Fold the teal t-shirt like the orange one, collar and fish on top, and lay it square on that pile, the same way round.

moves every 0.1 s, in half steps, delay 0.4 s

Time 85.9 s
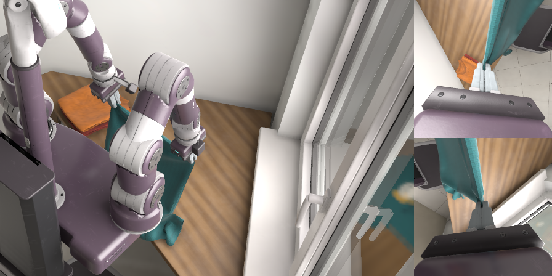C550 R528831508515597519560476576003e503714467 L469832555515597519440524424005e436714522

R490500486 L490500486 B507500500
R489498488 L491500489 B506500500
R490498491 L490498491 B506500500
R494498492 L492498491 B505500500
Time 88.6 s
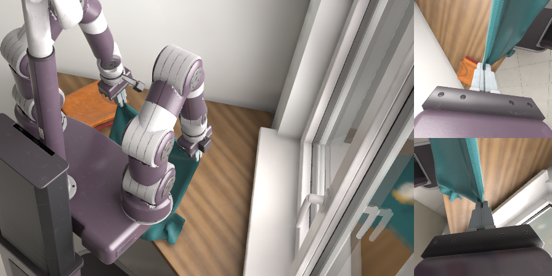C550 R534836515513598516561479577003e513717481 L474837562513598516439521423005e447718534

R534536543494500504500 L534536543497500503500
R534538543495500503500 L534538543497500503500
R533540542497500503500 L533540542495500503500
R533542542497500503500 L531542542495500503500
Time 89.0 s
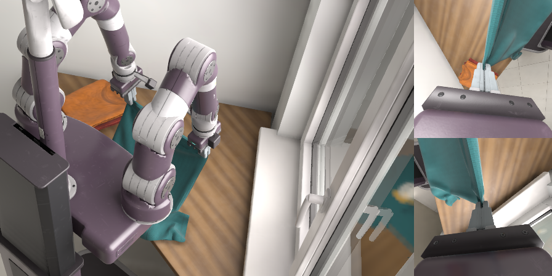C550 R541843524510599513561483577003e521724493 L482844571510599513439516422005e457724545

R531542540495498503500 L529542539495500503500
R530542537495498503500 L530542537497500503500
R527542534497500503500 L527542534497500503500
R524542531497500503500 L524542531497500503500
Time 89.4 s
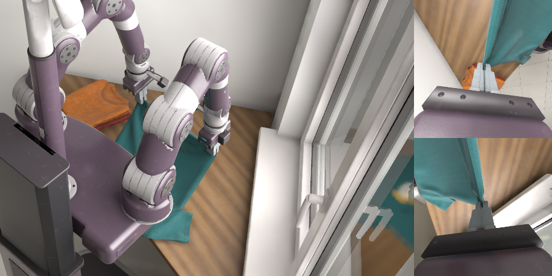C550 R548852534507599509562489578003e528734503 L489853580507599508439511422005e465734554

R520540528494500504500 L520540528495500503500
R519536525 L519536525495500503500
R516534522497500503500 L518532523497500503500
R513530517 L513528517
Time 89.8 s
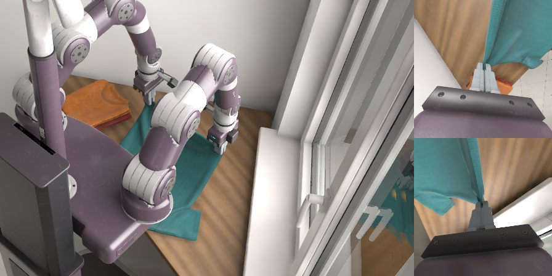C550 R555862542504600505561494579003e534745511 L495863588504600505439506421005e470746562

R512524514497500501500 L511524512499500502500
R508518509 L508518509
R503508505 L504510506500500500500
hold
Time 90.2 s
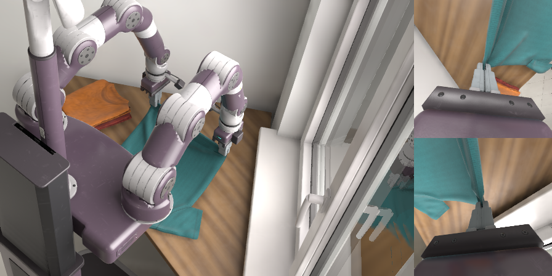C550 R559871547501600501562499579003e538755515 L500871594501600501439501421005e474755566

hold
R499498497
hold
R500500500
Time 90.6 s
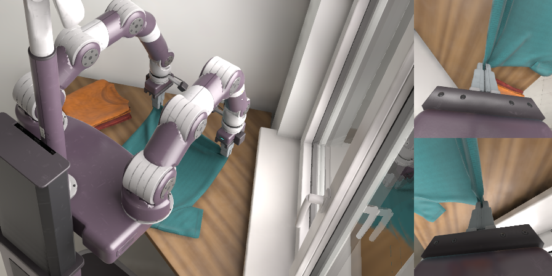C550 R561874549500600500562500579003e538758517 L501874596500600500439500421005e475759567

R503504503 L503504503
R508512509 L508512509
R510520514 L510520514
R513526517 L513526517
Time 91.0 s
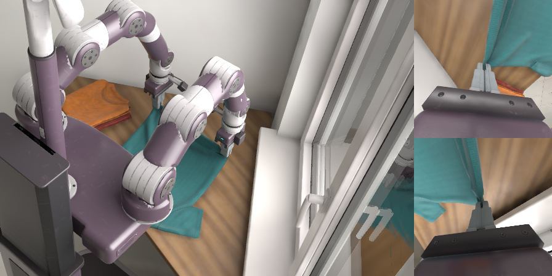C550 R561874549500600500562500579003e539759517 L501874596500600500439500421005e475759567

R515530518 L515530519
R515532519 L515532519
R515536519 L515536519
R515538519 L515538519
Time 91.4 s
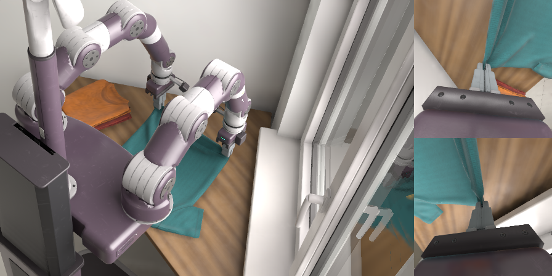C550 R563878552500600500562500579003e540764518 L503878598500600500439500421005e476764569

R517538520 L515540518
R513538517 L515538518
R512536514 L512534514
R511532512 L510530514
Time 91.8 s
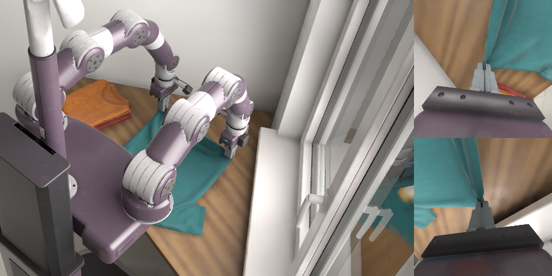C550 R566885556500600500562500579003e542775521 L507886603499600500439500421005e478775571

R508524509 L508526509
R504518506 L504520506
R503510503
R500502500
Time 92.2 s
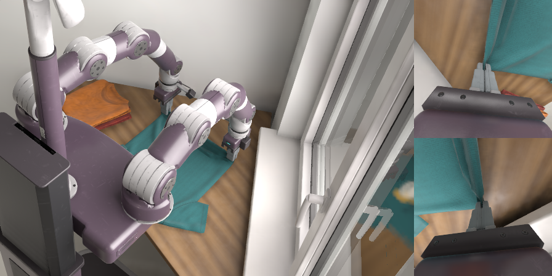C550 R569894560500600500562500579003e543786521 L510894607499600500439500421005e478786572

hold
hold
hold
hold
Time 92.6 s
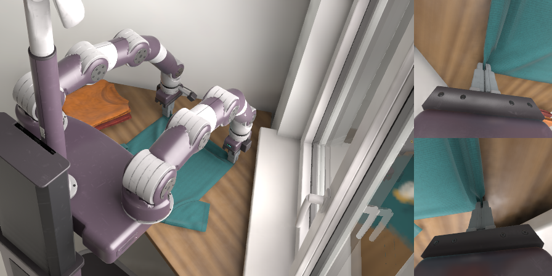C550 R570898562500600500562500579003e543790521 L511898608500600500439500421005e478790572

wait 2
R501498503500500500510 L503500503500500500509
R506500508500500500526 L508500509500500500525
R509500511503500499500 L509500511503500497500
R512498514506500496531 L510498514506500494504
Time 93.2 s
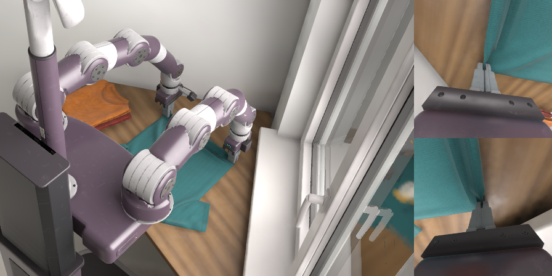C550 R570897562500600500562500579003e543790521 L511898608500600500439500421005e478790572

R512498516511500491500 L512496516511500491500
R513496519514500488500 L515496518514500490500
R512494521514500488500 L518494516514500488500
R510492520514500488500 L517494514514500488500
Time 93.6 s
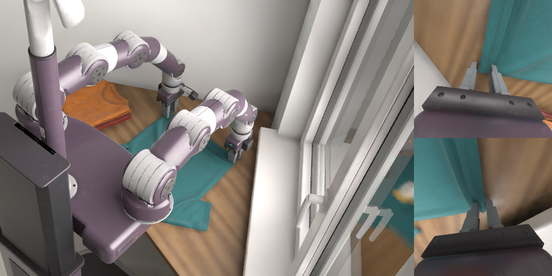C550 R572898564501600501562498579034e543792522 L513898610501600502439502421035e478792572

R508490520516500488500 L517490514514500488500
R507488517516500488500 L517488514516500488500
R509486518514500488500 L515486511516500488500
R505482518514500490500 L517482507514500488500
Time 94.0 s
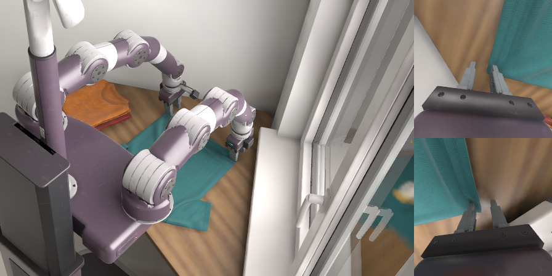C550 R575897569510599512561484578034e542790522 L517898615510599512439516422034e478790572

R501474515511500491500 L513474504511500491500
R499466508509500492500 L508466502508500494500
R497458501 L501458498
R492452493 L496450492
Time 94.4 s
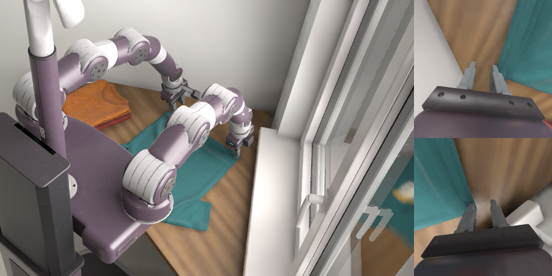C550 R577895573518596523559471575034e541786522 L520895617518596523441530425034e479787571

R484444484 L487444481
R480446477 L481444475500500500500
R487464481500500500500 L485466481
L494488492
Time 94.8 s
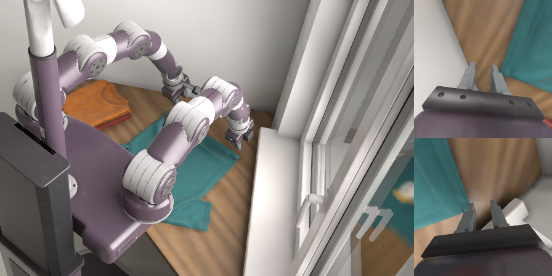C550 R577886574521594527558466574034e540778521 L521887617521594527442534426034e479778570

R499500497
hold
R496498499500500500497 L497498495500500500497
R489500494497500501500 L495500488497500501500
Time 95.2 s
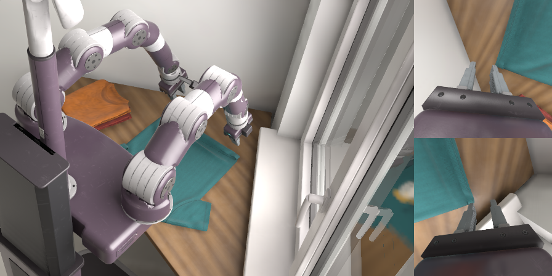C550 R574879571522594527558465574034e539769520 L519879614521594527442534426034e477769568

R483506493497500503496 L494506479497500503496
R476512490494500506500 L495512471494500504500
R472514489491500508495 L495516465492500506495
R468516488491500508500 L491518461489500507500
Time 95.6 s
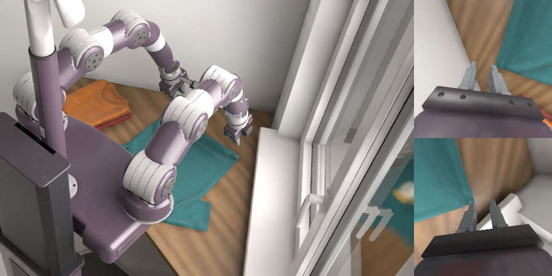C550 R573879571521594526558466574031e538769520 L519880613521594526442533426031e478769568

R466520487489500507494 L490520459489500509495
R467524485489500509500 L488522460489500509500
R470524484489500509491 L489524463489500509491
R474526483489500509500 L488526467488500511500
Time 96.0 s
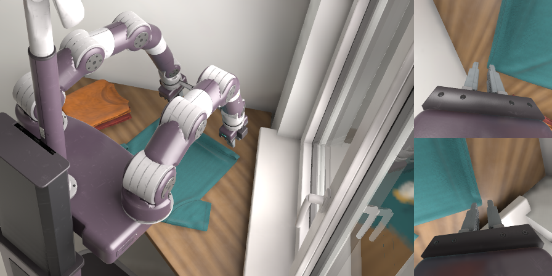C550 R568883569516596521560474576022e537770521 L517883606516596521441526424023e479770566

R476528482489500509500 L486528470489500509500
R480528483489500509500 L485530476489500507500
R484528484491500508500 L486530479489500507500
R489526488494500506500 L490526486492500506500
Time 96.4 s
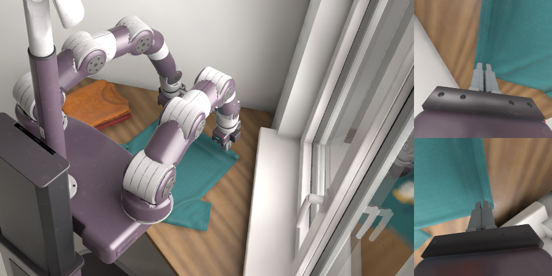C550 R562888565510599512561484578005e536774523 L515889599509599512439515422007e481773565

R494522492494500504500 L494522492495502503500
R497518495 L497516495497500501500
R499514497 L499514497
R498508499 L498510499
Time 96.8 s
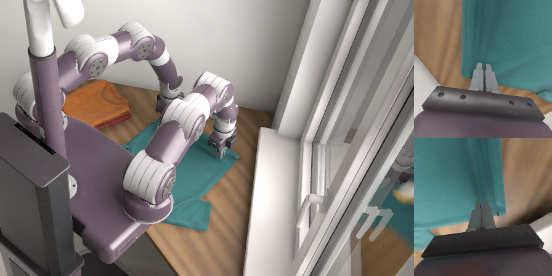C550 R558895562504600505562493579005e536780524 L513895594504600505439506421007e482779566

R498506499 L498506499
hold
hold
L499498497500500500497
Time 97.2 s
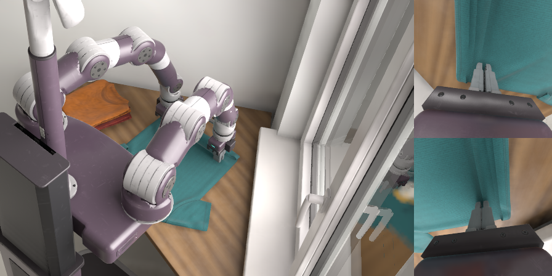C550 R558898562503600504562495579005e536784524 L513899594503600504439505421007e482782566

hold
L499498497500500500506
hold
L500498500
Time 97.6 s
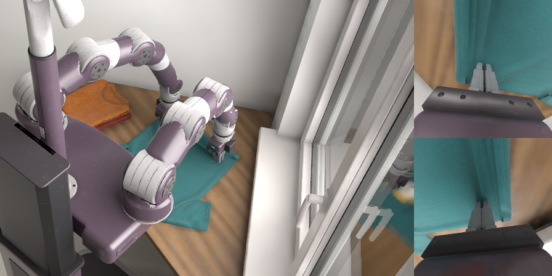C550 R558899562503600504562495579005e536785524 L512899594503600504439505421007e482783566

L500498500502500501497
hold
hold
L499498497500500500508
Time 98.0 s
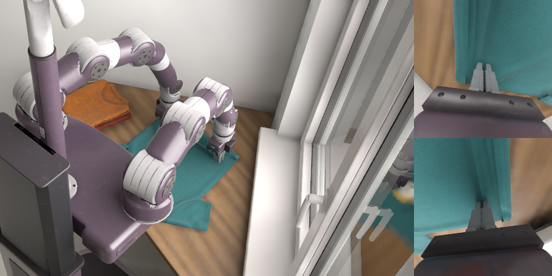C550 R558899562503600504562495579005e536785524 L513899594503600504439505421007e482783566

hold
hold
R501500498 L498500499
R501502498 L498502499
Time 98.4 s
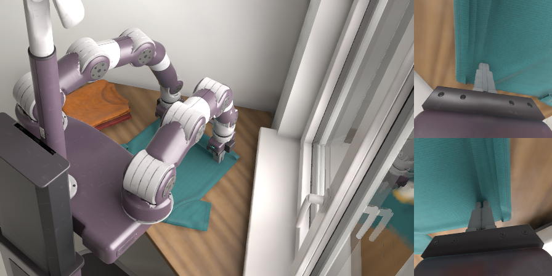C550 R558899562503600504562495579005e536785524 L513899594503600504439505421007e483783566

L498502499
hold
hold
R498502499 L501500498
R498504499 L501502498
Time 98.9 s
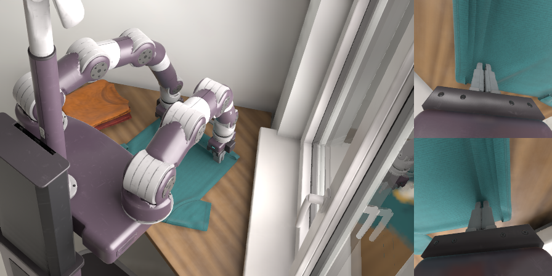C550 R558899562503600504562495579005e536785524 L512900594503600504439505421006e483784566

L498502499
hold
hold
R500502500500500500507 L503500503500500500506
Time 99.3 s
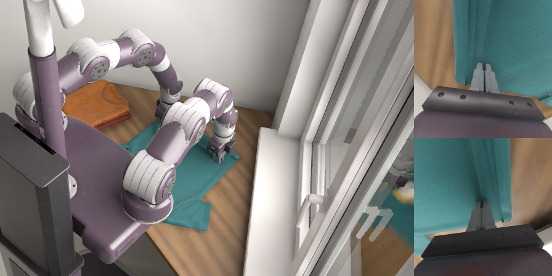C550 R558900562503600504562495579005e536786524 L513900594503600504439505421006e483784566

R503500503500500500514 L506500508500500500513
R503502503 L504502508
R504502506500500500507 L504500506501500498507
R504502506 L504500506
R504500506501500498507 L504500506500500500507
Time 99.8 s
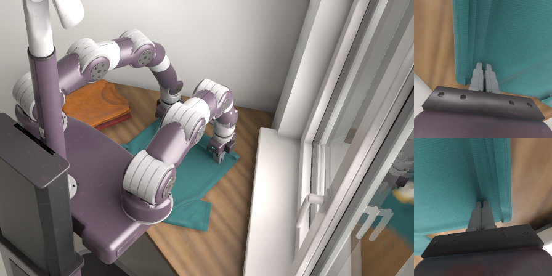C550 R558900563503600504562495579019e536786524 L513900595503600504439505421020e483785566

R504502506 L504502506
R504502506502500501506 L504502506500500500507
R504502506 L504500506
R504502506500500500507 L504500506501502498506
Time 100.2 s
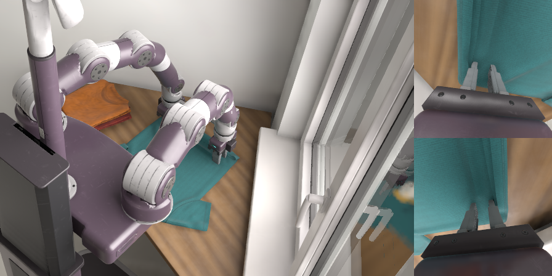C550 R559900564503600504562495579033e536787524 L514900596503600504439505421034e483786566

R504502506 L506500508
R505502504501498498507 L504500508503500499507
R504502506 L504502508
R504502506503500499507 L503502505500500500507
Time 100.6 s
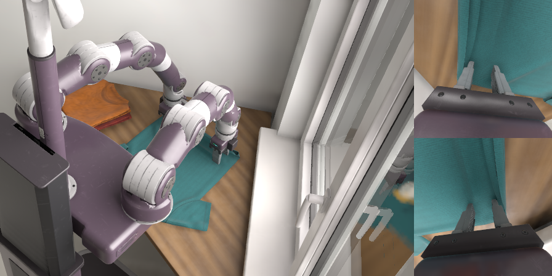C550 R561899565503600504562495578047e537789524 L515900597503600503439504421047e483787567

R504502506 L504502506
R504502506500500500506 L504502506501500498507
R504502506 L504502506
R504502506501500498507 L504502508502500501507
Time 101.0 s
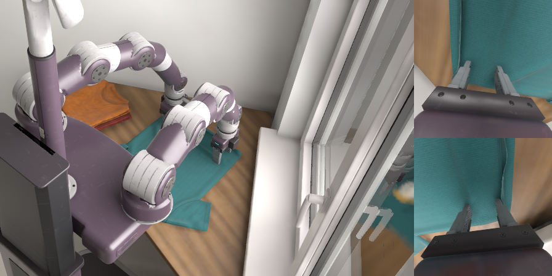C550 R562899567503600504561495579061e537790524 L517900599503600504438505421061e482789567

R504502506 L504502508
R504502506503500499507 L504502506503500499507
R504502506 L504500508
R504502506 L504502506
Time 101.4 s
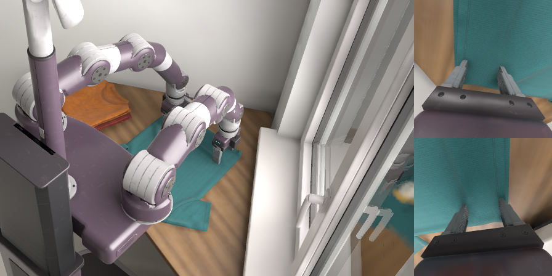C550 R563899568503600504562495579075e537792525 L518900600503600503438505421075e483790567

L503502505
hold
hold
hold
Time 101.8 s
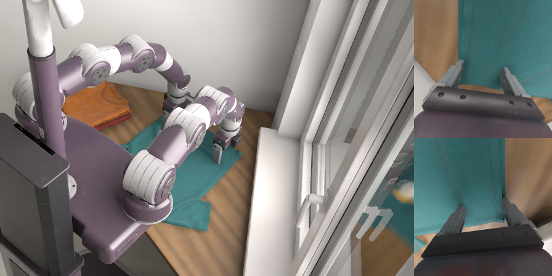C550 R563899569503600504562495578082e537792524 L518900601503600504438504421083e483791567

hold
R500498500 L500498500
R500492500501498498497 L500492500
R498486499501498498496 L500486500
R498482499 L498480499
R499478497 L498478499
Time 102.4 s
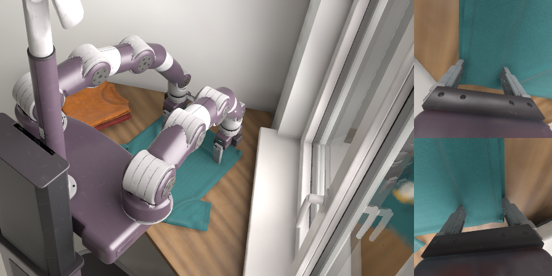C550 R564899569503600504562495578082e537793524 L519900602503600504439505421083e482791567

R499478497 L498478499500500500497
R498478499 L499478497
R499480497 L499480497500502500495
R499480497500496500500 L499482497500510500500
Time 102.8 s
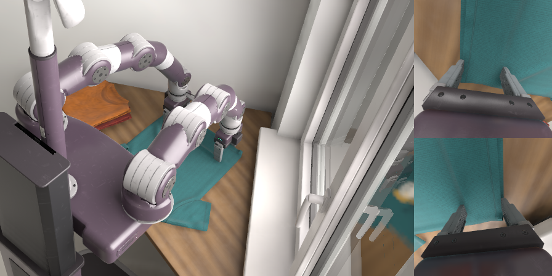C550 R564897570504600504561495579078e537790525 L519898602503600504438505421083e483788567

R499484497499490502496 L499484497499520502496
R498484499499486502500 L497486495499526502500
R498484499500484500497 L496486494499530502496
R496484499498482499500 L494484492501530503500
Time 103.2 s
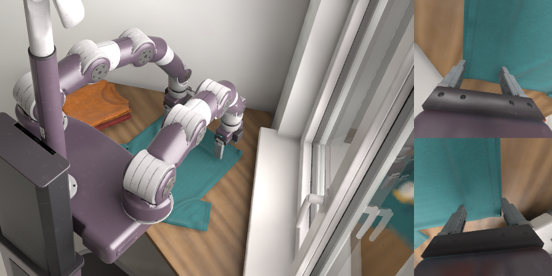C550 R564892570504600504561494579078e537785525 L519893602503600504437505422076e482783567

R496484499498482499497 L493484489501532503495
R496484499500482500500 L494484485499534502500
R497484497500482500496 L493486483499534502495
R496484499498480499500 L492486480501534503500
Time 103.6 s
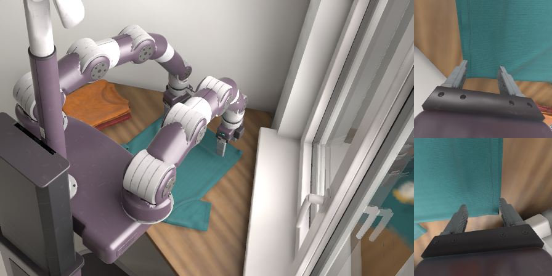C550 R564889570503600504552495585071e537782524 L518890601503600503423504436068e482780567

R494484498497480501497 L490486478501536503494
R492486498499480502500 L489484475499536502500
R492486498500480500496 L488486473499536504495
R492486498498480499500 L487486468501536504500
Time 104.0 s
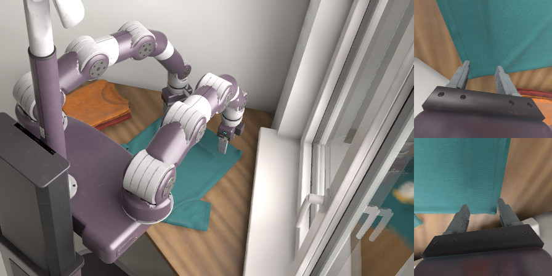C550 R563886570503600504539495592064e537779524 L517887598502600503409503458058e482776566

R492486499498480499496 L486486466501536503495
R492486499500480500500 L485488463499538502500
R492486498500480500497 L483488463499538504495
R492488498497480501500 L481490460499536504500
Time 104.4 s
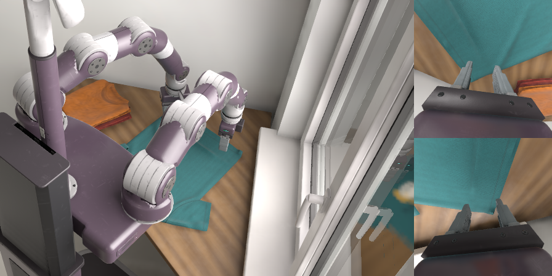C550 R562884570502600503525496597057e536777524 L515884593501600503401502484047e483770563

R490490499497480501496 L482490458501536503495
R490490499500480500500 L479490453501536503500
R490490499500480500497 L479490453499536502495
R488490498498482499500 L480492451499534504500
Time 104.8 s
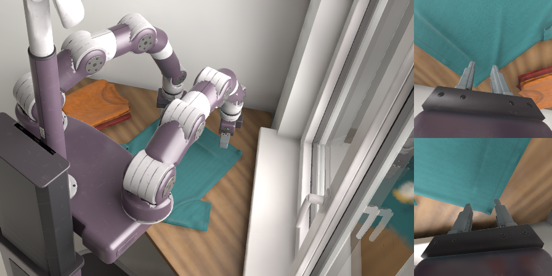C550 R561881570501600503510497599050e536775524 L512882586500600503401500512037e483765560

R488490498498482499496 L478492451499534504495
R490492499500482500500 L478492451499534502500
R490492499500482500500 L479494449499532502496
R490494499499482502500 L479496449501530503500
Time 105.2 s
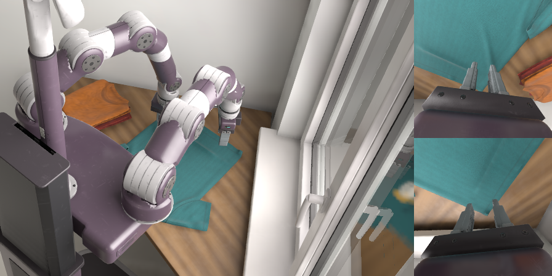C550 R559879570501600502495498600043e534773525 L508880576500600503408499538027e483759555

R490494499499484502495 L478496451501530503496
R490496499498484499500 L480496451499530502500
R488496498498484499497 L480496451499528502500
R488496498500486500500 L479496453499526502500
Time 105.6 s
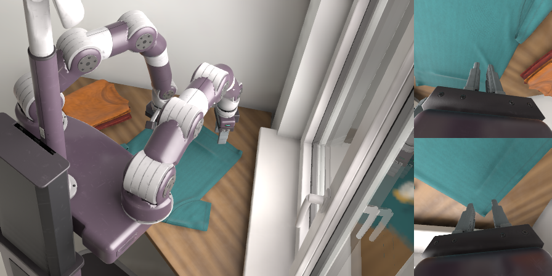C550 R557878570501600502483499598039e533771525 L504879567499600503418497557018e484756551

R490496499500488500500e497500501 L479498455499524502500e509492478
R492496499500488500500 L480498458499522502500
R492498499500488500497 L483500461499520502500
R492498499500490500500 L484500465499518502500
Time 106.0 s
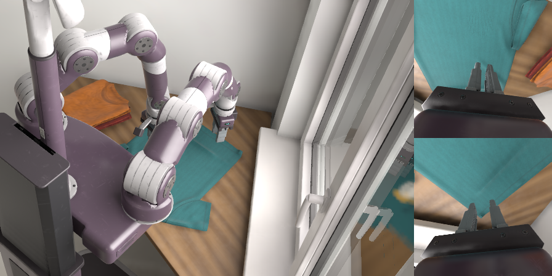C550 R554877570500600500469500595031e532770525 L500878555499600504435496576014e484753543

R492496499500492500500 L483498467499516502500
R494496498500494500500 L486498472500512500500
R494498498500494500500 L488500477500510500500
L492500485
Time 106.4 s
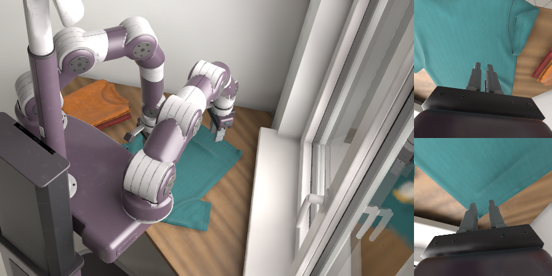C550 R553877570500600500462500592028e531770525 L497878548498600504447495584014e484752539

hold
hold
hold
B501499504
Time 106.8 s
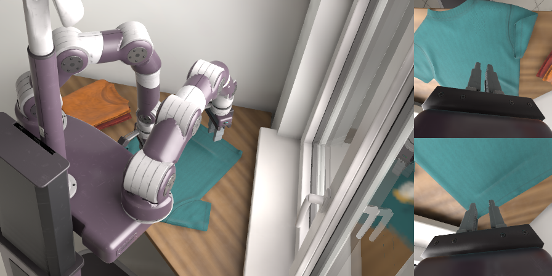C550 R552877570500600500456500590028e531770526 L494878542498600505456495590014e482752534

B502497515
B504494530
B507491544
B509488556
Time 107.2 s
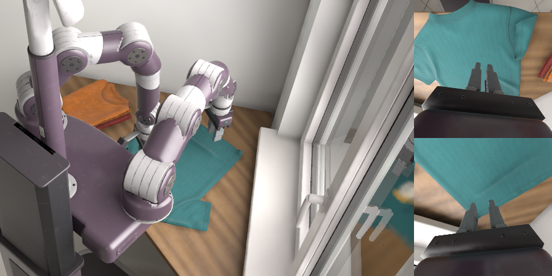C550 R552877570500600500456500590028e531770526 L494878541498600505456495590014e482752534

B510487565
B511486570
L498498499500502500500 B511486571
B510486567
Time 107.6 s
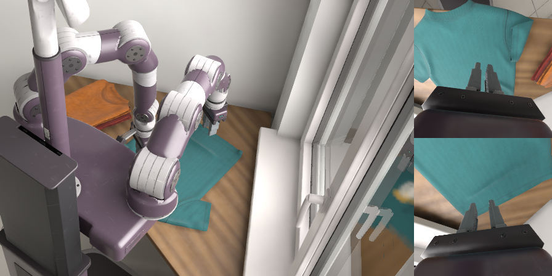C550 R545877579500600500448500585028e528770535 L490878545497600504447495585014e479752537

B509488560
B507490549
B505493535
B503496519
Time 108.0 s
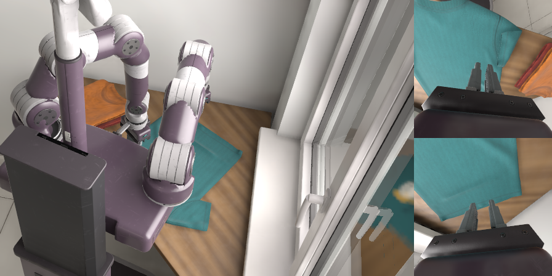C550 R529877596500600500431500573028e521770549 L482878552496600503431495573014e473752542

hold
hold
hold
R499504504 L497506497500500500486 B500500500
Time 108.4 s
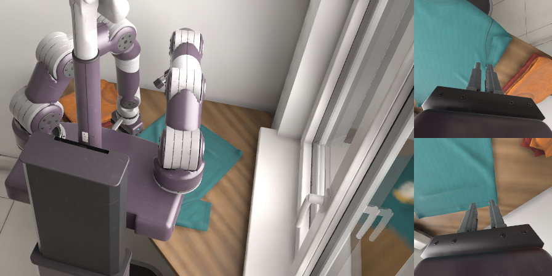C550 R518877605500600500423500564028e517770556 L477878555496600503423495564014e470752543

R499512510 L496514494
R499520516 L496522492
R500524521 L496524492
R500526521 L495528490
